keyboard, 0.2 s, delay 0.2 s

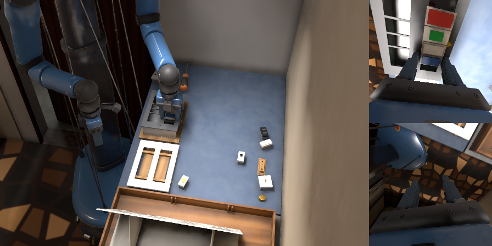R -313 1224 1013, 0 100 0, 34 0 -94, 53. L -57 1315 1190, 0 100 0, 99 0 -17, 53. Base. Camera 2214, 0 75 66, 100 0 0

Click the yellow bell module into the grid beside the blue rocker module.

L> d1 r14 s4 q1
